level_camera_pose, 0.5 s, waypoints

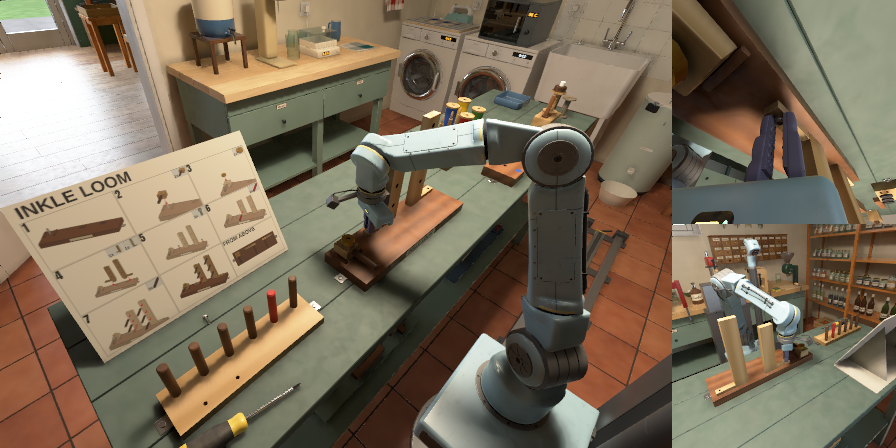R 108 548 648, 4 100 2, -39 0 92, 10. Camera 601, 3 65 76, 100 -5 0
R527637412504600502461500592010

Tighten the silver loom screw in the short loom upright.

R528637412504600502544496589000
